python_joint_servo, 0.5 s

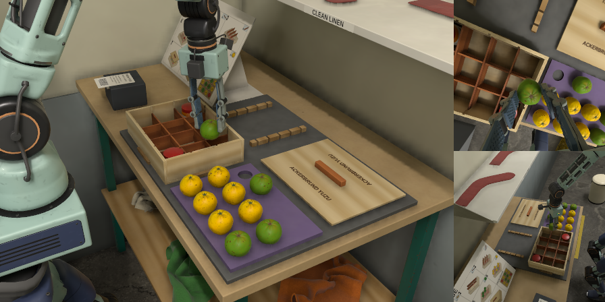R joints 3 24 27 113 -21 46 0, 456 134 145, 5 -5 -100, 60 -80 7, 47. Torso joints 372. Base. Camera 3 -767 700, 41 74 -54, 87 -49 0
arm.servo_j([0.049, 0.422, 0.474, 1.973, -0.363, 0.796, 0.002])
arm.gripper.move(0.047)
torso.move(0.372)
base.move(0.000, 0.000, 0.000)

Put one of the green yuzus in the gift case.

arm.servo_j([-0.197, 0.400, 0.498, 1.967, -0.283, 0.835, 0.403])
arm.gripper.move(0.045)
